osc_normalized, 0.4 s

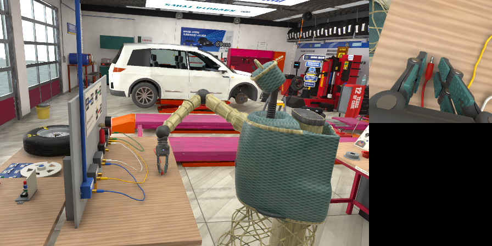R 620 -82 31, -12 44 -89, 97 26 0, 25. Base. Camera 359 1366 725, 10 -96 -26, -99 -12 6

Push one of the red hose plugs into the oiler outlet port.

[-0.002, 0.007, -0.018, -0.001, 0.000, 0.007, 0.56, 0.000, 0.000, 0.000]
